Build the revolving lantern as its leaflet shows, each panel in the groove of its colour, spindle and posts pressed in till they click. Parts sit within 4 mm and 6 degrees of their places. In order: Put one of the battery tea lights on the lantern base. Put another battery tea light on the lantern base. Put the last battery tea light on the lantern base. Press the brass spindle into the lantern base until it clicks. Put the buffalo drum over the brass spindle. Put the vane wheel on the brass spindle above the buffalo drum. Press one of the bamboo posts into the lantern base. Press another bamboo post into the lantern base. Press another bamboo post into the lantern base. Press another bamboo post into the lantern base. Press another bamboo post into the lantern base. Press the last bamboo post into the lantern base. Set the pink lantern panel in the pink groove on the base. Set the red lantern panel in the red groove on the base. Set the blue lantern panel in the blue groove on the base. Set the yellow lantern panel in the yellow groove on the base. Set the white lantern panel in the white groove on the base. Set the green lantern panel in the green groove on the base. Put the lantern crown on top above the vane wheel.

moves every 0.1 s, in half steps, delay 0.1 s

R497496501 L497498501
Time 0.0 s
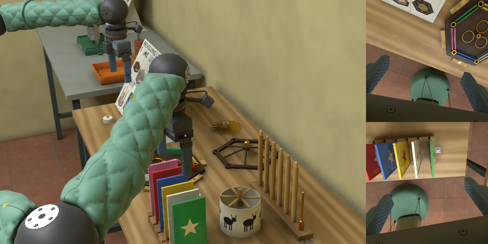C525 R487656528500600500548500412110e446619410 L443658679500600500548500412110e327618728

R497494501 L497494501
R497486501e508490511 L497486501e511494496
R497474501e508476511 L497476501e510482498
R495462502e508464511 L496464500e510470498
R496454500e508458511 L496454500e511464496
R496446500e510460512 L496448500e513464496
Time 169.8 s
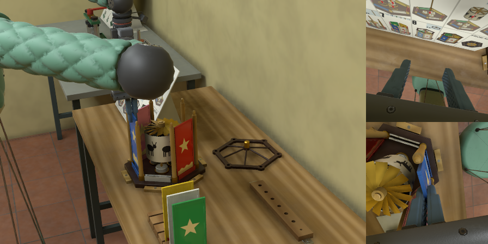C525 R454679637500600500406500467004e473594516 L442663731500600500532500405050e354596821

hold
hold
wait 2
R497498495
hold
hold
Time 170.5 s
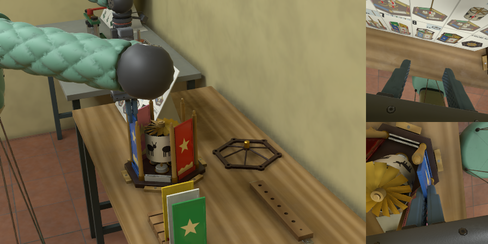C525 R454679636500600500406500467004e473594516 L442663731500600500532500405050e354596821

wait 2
R498502499
R498508499
R498510499
R499510497
R499510497
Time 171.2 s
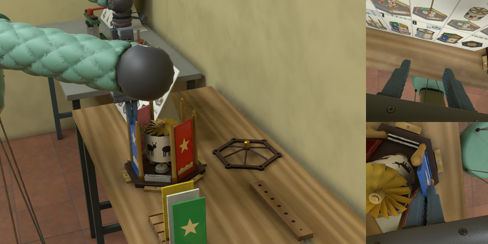C525 R454681637500600500406500467004e473596516 L442663731500600500532500405050e354596821

R499510497
R498508499
R498508499
R498510499
R499508497
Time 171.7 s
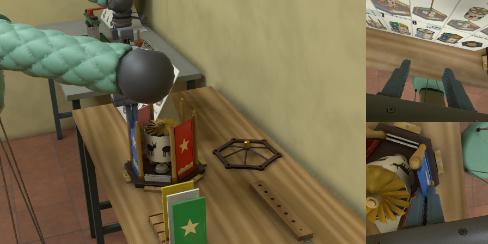C525 R454684637500600500406500467004e473597516 L442663731500600500532500405050e354596821

hold
R498498499
hold
hold
R499498497
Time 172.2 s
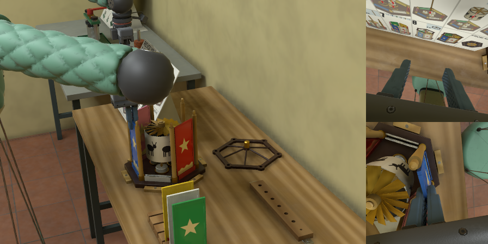C525 R454685637500600500406500467004e473598517 L442663731500600500532500405050e354596821

hold
hold
R499498497500500500510
R499498497500500500509
hold
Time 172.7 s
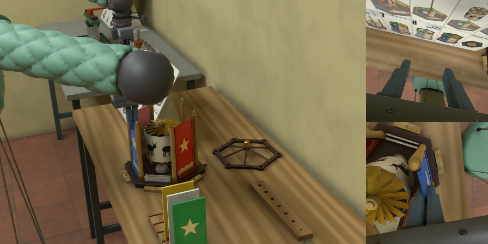C525 R454685636500600500406500467008e473598516 L442663731500600500532500405050e354596821

R498498499
R498492499
R498476499
R499456497
R499430496500498500500
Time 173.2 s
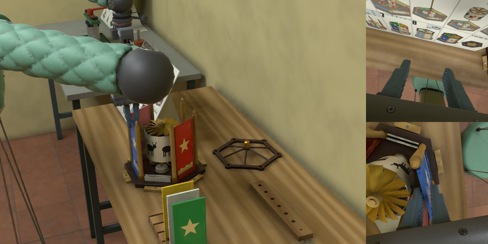C525 R454681637500600500406500467013e473596516 L442663731500600500532500405050e354596821

R502422486500494500500
R511432466500484500500e482460465 Le509502497
R517458445499474502500
R525476428500466500500
R527492420500462500508
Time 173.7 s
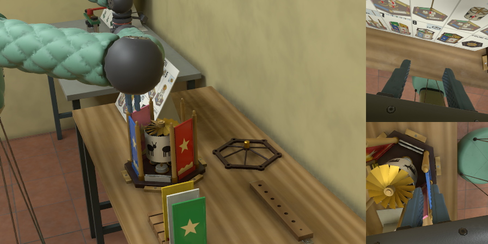C525 R457667626500600500413500451013e466587503 L442663731500600500532500405050e354596821

R528500418500460500500
R530502417500460500500e445496428
R529500419498460499500e446496433
R528500423498462499500e448498440
R526502422500462500500e445502441
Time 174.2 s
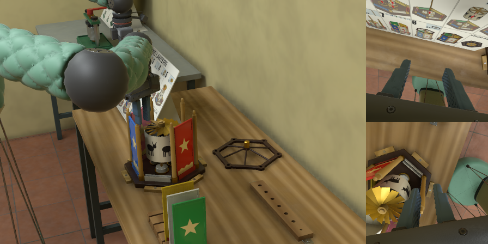C525 R465667608500600500433500426021e453587487 L442663731500600500532500405050e354596821

R527500420500462500500e444500445
R528500419498460499500e443502447
R529498421498460499500e447504454
R529500421500460500500e447504456
R529500421500460500500e445504460
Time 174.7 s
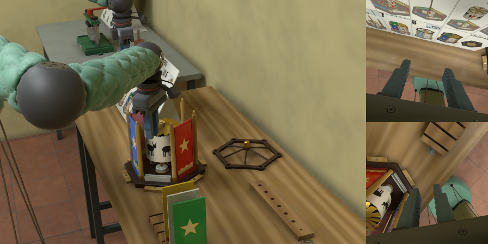C525 R472668587500600500462500407021e436587471 L442663731500600500532500405050e354596821

R526500422500460500500e450504466
R526500422498462499500e455504471
R526498422498462499500e454504473
R528498423500462500500e459504477
R528500423500460500500e458504479
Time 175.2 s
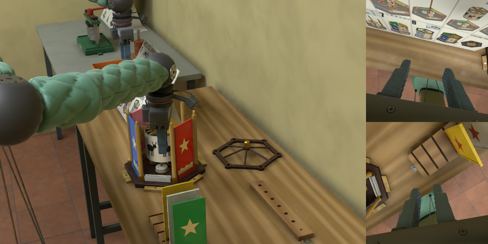C525 R480669566500600500497500400021e420588460 L442663731500600500532500405050e355596821

R528504423499460497500e462504480
R526512424499462497500
R523524434500468500500
R515546452500476500500
R508560475498486499500
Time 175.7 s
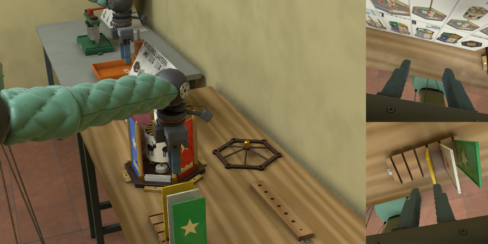C525 R487673547500600500529501404021e408589454 L442662731500600500532500405050e354596821

R503558490
R498548499
R497532501
R497516501
hold
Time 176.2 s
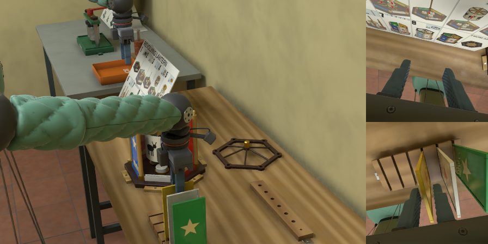C525 R488687545500600500532500405021e410591455 L442663731500600500532500405050e354596821

R496498501
hold
hold
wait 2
R497496503
hold
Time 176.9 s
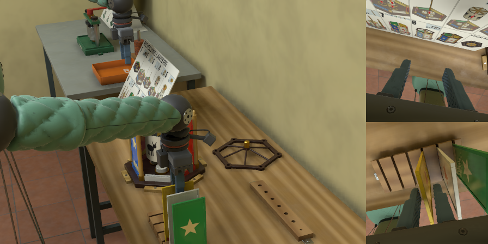C525 R488687545500600500532500405021e410591455 L442663731500600500532500405050e354596821

R497496503
hold
hold
R497496501500500500479
hold
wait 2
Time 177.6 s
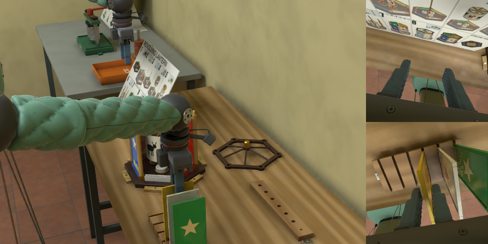C525 R488687546500600500532500405004e410591455 L442663731500600500532500405050e354596821

hold
R497484501
R497466501
R499438504
R499414510500504500500
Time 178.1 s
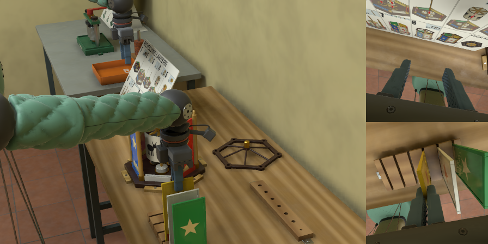C525 R488683546500600500532500405004e409590454 L442663731500600500532500405050e354596821

R498398527500510500500
R500398542500516500500
R503402558500524500500
R503410570500530500500e562480530 Le509502499
R503422583500534500500e572474537
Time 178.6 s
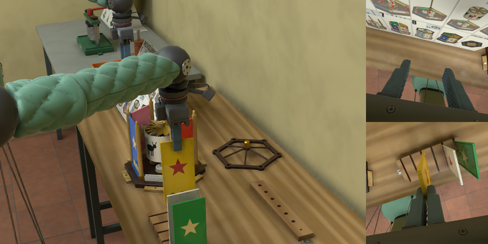C525 R489656557500600500516500401004e413587456 L442663731500600500532500405050e354596821

R505424592500538500500
R504436594500538500500
R503446591502538501500
R504450594502538501500
R504456594500538500500e586472567
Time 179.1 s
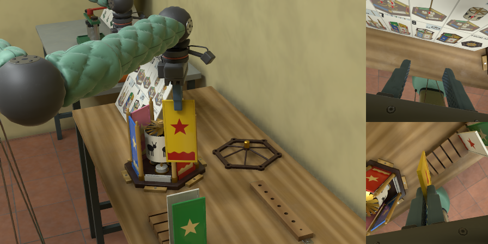C525 R491642578500600500485500401004e429582465 L442663731500600500532500405050e355596821

R505460592500538500500e583470570
R505462592500540500500e579472571
R503462591500540500500e575472574
R503464591500538500500e572472577
R504462594503538499500e569472580
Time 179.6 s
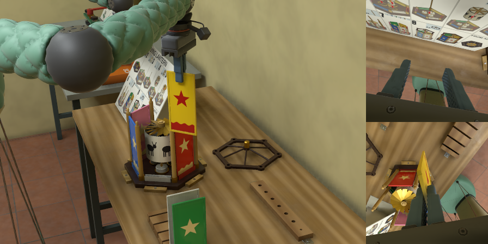C525 R493632602500600499451499413004e448575481 L442663731500600500532500405050e355596821

R504462594503538499500e565472581
R504462594501538498500e564472589
R504466594500540500500e561474588
R504470594500540500500e557476591
R505476592500538500500e552480588
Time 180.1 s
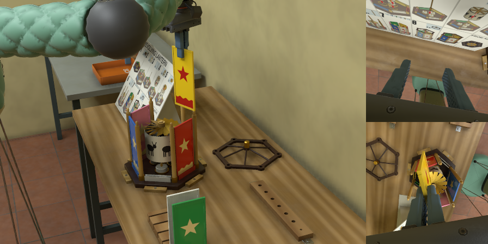C525 R495623629500600500422500437004e465565505 L442663731500600500532500405050e354596821

R503488591500538500500e551484593
R504504587501538498500e545492590
R503530576503534499500e540504581
R502558561503526499500
R501568536502516501500
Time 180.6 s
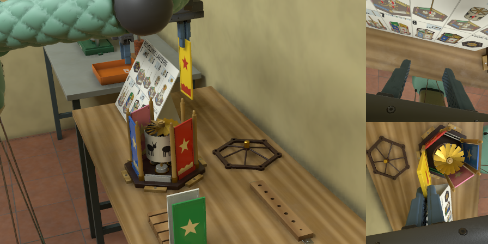C525 R496626649500600500407500463004e474562522 L442663731500600500532500405050e354596821

R498568512
R499570497
R497576495
R499584496501500498500e512544516
R499600497e512548521
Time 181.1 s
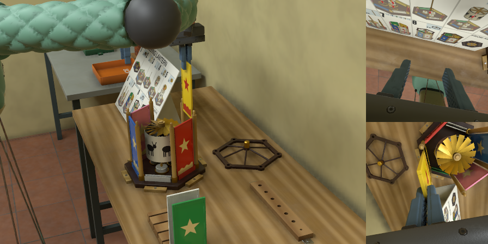C525 R496648652500600500406500467004e478573528 L442663731500600500532500405050e354596821

R499608497e512554521
R498606499e512554523
R499592497
R497576497
R499550497
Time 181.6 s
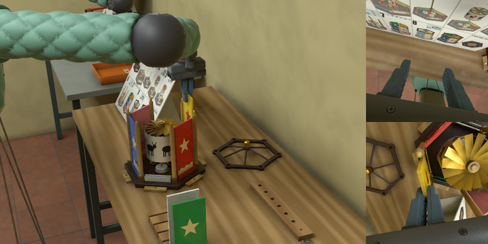C525 R497673652500600500406500467004e480583531 L442663731500600500532500405050e354596821

R498532499
R498514499
R499504497
hold
hold
hold
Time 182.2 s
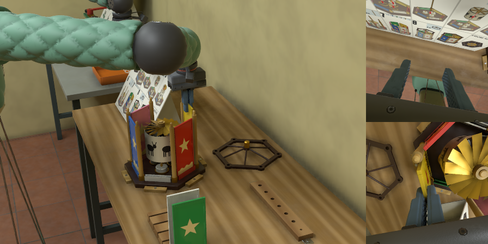C525 R496679652500600500406500467004e480587531 L442663731500600500532500405050e354595821

hold
hold
R499496496
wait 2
R497498497
hold
R499500497
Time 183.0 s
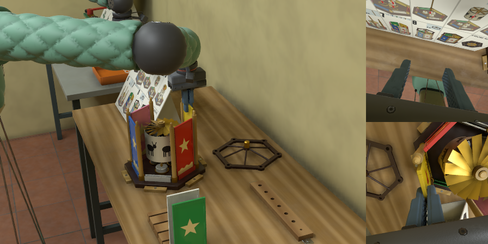C525 R496679652500600500406500467004e480587531 L442663731500600500532500405050e354595821

R498502499
R498506499
R497508497
R499510497
R499510497
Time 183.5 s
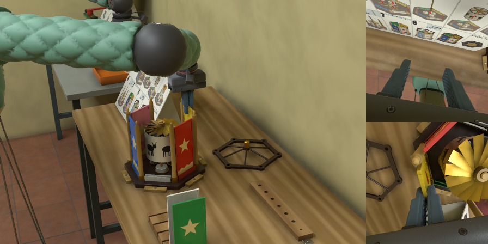C525 R496681652500600500406500467004e480588531 L442663731500600500532500405050e354595821

R499510497
R497510497
R496510499
R498508499
R499508497
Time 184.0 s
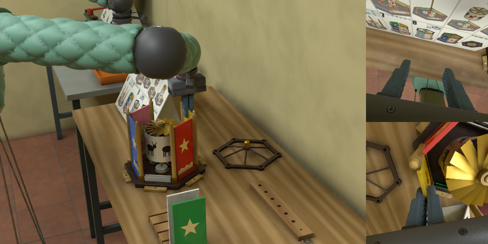C525 R496684652500600500406500467004e480590532 L442663731500600500532500405050e354595821

R499504497
R499498497
hold
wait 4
R499498497500500500510
R499498497500500500509
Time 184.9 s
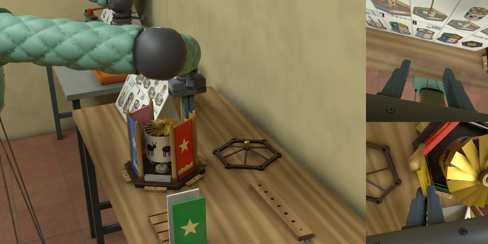C525 R496685652500600500406500467004e480590532 L442663731500600500532500405050e354596821

hold
hold
R496496499
R496486499
R498470499
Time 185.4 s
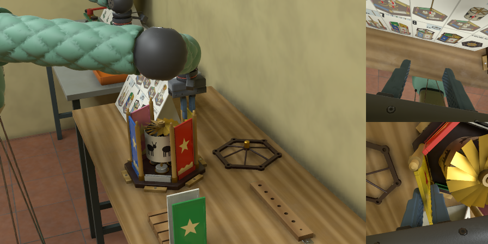C525 R496684652500600500406500467013e480590532 L442663731500600500532500405050e354595821

R499446496
R498426493500498500500
R498422474500492500500
R495438450500482500500
R495462421500470500500e473480439
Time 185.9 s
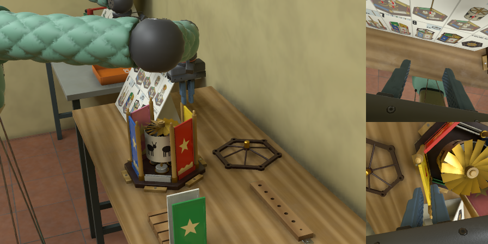C525 R496669647500600500408500461013e477583525 L442663731500600500532500405050e354595821

R496482405500464500508
R496496400499462502500
R495502396499460502500
R495502396500460500500
R492502397500462500500e447502421
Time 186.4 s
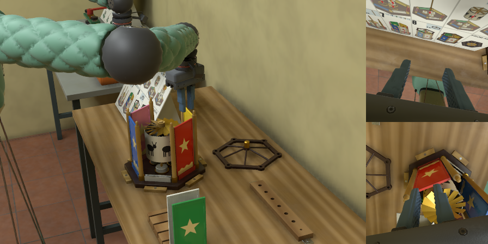C525 R495667622500600501426500432021e465582502 L442663731500600500532500405050e354595821

R492500397498460499500
R494498400498460499500
R494500400500462500500
R494502398500462500500
R494502398498460499500e439504441
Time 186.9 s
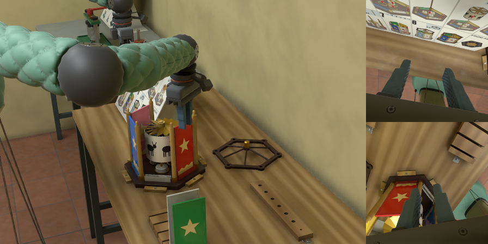C525 R494668595500600501455501411021e447584480 L442663731500600500532500405050e354596821

R494500400498460499500
R493498401500462500500
R492500399500462500500
R493500401498460499500
R494500400498460499500
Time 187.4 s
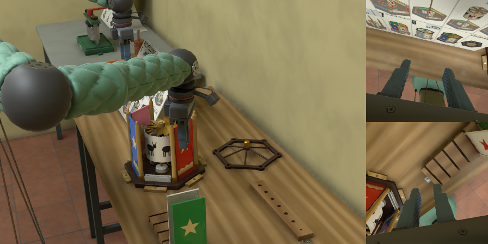C525 R493669568500600501489501401021e426586464 L442663731500600500532500405050e355595821

R493498401498462499500
R493500401500462500500
R492506403500462500500
R494514404498462499500
R495532423498468499500
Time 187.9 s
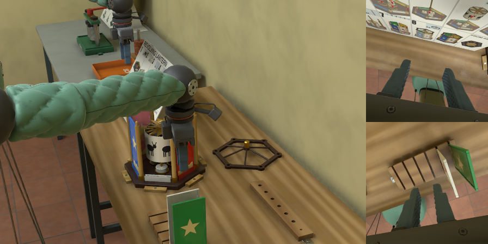C525 R492671543500600500523500403021e406588453 L442663731500600500532500405050e354595821

R497552451498480499500
R497562476500490500500
R499558491
R496544501
R497526503498500499500
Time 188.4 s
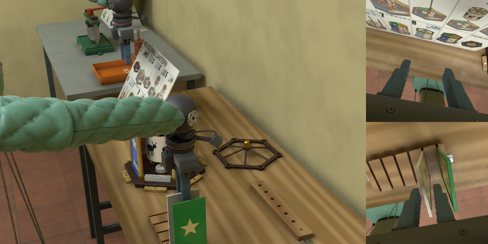C525 R491684536500600501533501406021e404589452 L442663731500600500532500405050e355596821

R497512501
hold
hold
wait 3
R497496503
hold
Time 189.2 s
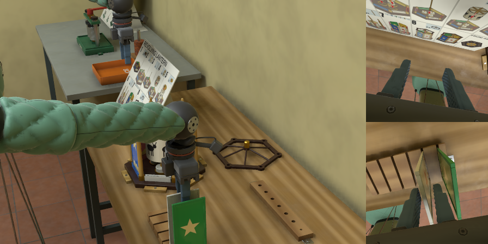C525 R491687536500600500533500406021e405590453 L442663731500600500532500405050e354595821

R497496503
hold
hold
R497496501500500500479
hold
hold
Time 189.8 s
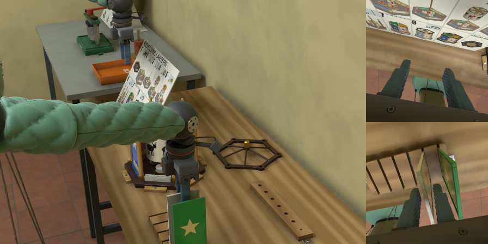C525 R491687536500600500533500406017e406590453 L442663731500600500532500405050e354595821

hold
hold
R497486501
R497468501
R495442509500502500500
R493418523500504500500
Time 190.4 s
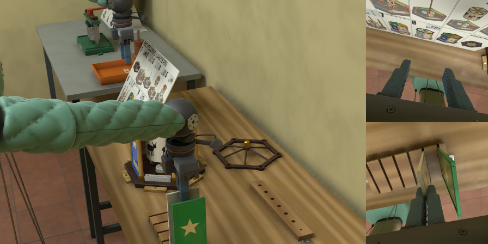C525 R491685536500600500533500405004e405589452 L442663731500600500532500405050e354595821

R486408546500508500500
R480414569500512500500
R478426590500514500500
R475438599500516500500e568486532 Le511502497
R474444603499518502500e574482538
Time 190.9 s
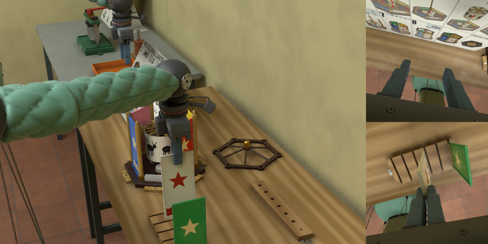C525 R488663552500600500524500403004e411587455 L442663731500600500532500405050e355595821

R473440607500518500500e581476544
R469444606500518500500e582472547
R472444604502518501500
R473444600502518501500
R472444602500516500500
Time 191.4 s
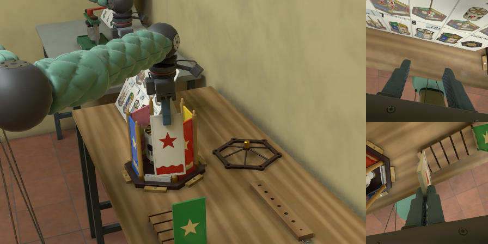C525 R482651576500600500509500400004e426582463 L442663731500600500532500405050e355596821

R474446603500516500500
R474446605500518500500e589460578
R472446602502518501500
R472444602502518501500
R474456597500516500500
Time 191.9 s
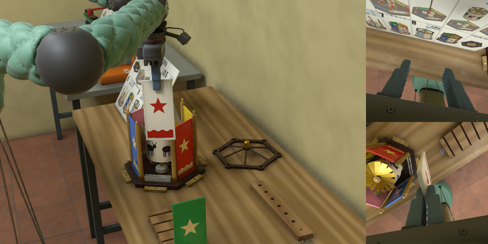C525 R475636605500600500491500400004e450572484 L442663731500600500532500405050e355596821

R476474589500514500500e570472585
R482504566500510500500e554486569
R489534534502506501500e532508539
R495558511e519526521
R496568501e513530510
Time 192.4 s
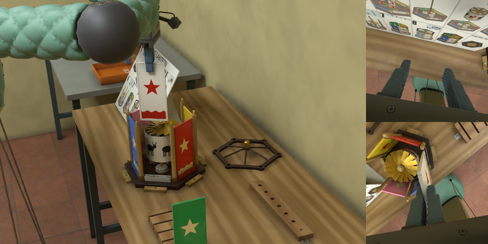C525 R471635622500600499482499402004e460568497 L442663731500600500532500405050e355595821

R497580497e513536510
R499598497e516544516
R498612499e519548521
R498612499
R498602499
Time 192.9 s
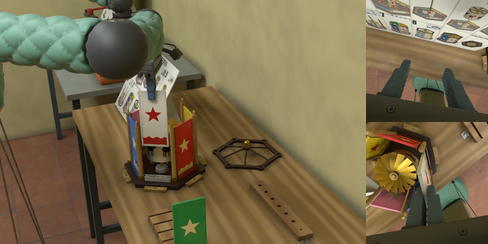C525 R471661622499600500482500402004e463580500 L442663731500600500532500405050e354595821

R498584499
R498560499
R496540499
R496520499
hold
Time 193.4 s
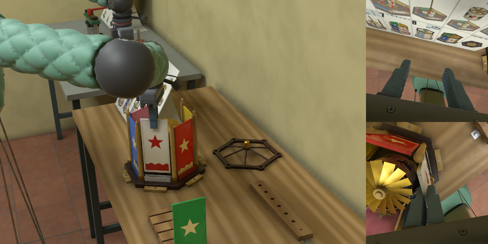C525 R471678622500600500482500402004e465587501 L442663731500600500532500405050e354595821

hold
hold
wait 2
R499498497
hold
R499498497
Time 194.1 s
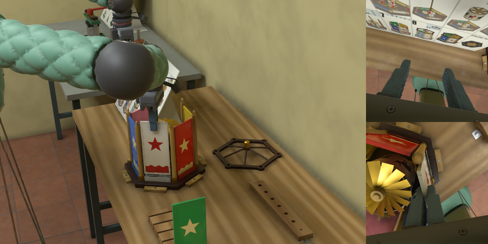C525 R471680622500600500482500402004e465588501 L442663731500600500532500405050e354595821

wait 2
R498498499
R498502499
R498506499498502499500
R498508499e510498514
R498508499
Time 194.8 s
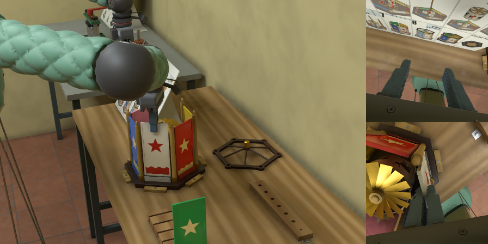C525 R471681622500600499481499402004e465588502 L442663731500600500532500405050e354595821

R498508499
R496510499
R499510497
R498510499
R498510499
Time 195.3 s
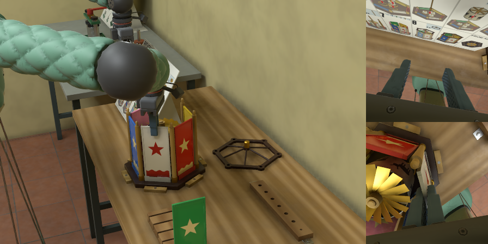C525 R471684622500600500481500402004e466589502 L442663731500600500532500405050e354595821

R498508499
hold
hold
R496502499500500500510
R496502499500500500508
hold
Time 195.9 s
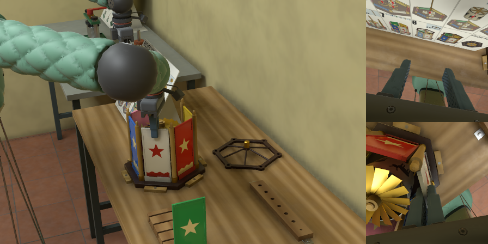C525 R471685622500600500481500402005e466590503 L442663731500600500532500405050e354595821

hold
R498492499
R498478499
R498462499
R499440497
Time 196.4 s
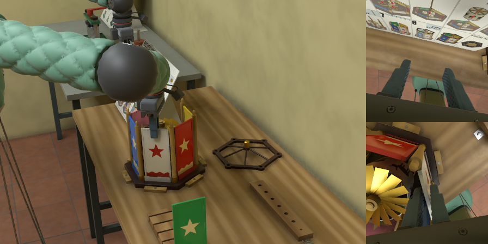C525 R471684622500600500481500402012e466589502 L442663731500600500532500405050e354595821

R500424492500498500500
R505428470500494500500e479468468
R512446443500490500509e462476448
R517470417500488500500e445490428
R523486398500486500500e433502425
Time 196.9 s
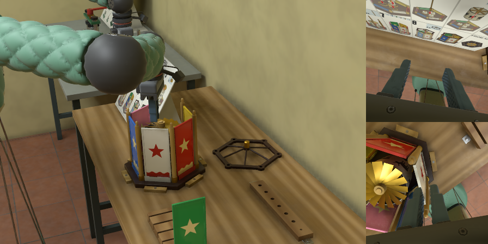C525 R473668614500600500486500401021e456582490 L442663731500600500532500405050e354596821

R524496395500484500500e430502424
R525502393500484500500
R525500395498484499500
R523502392498484499500
R522500396498484499500
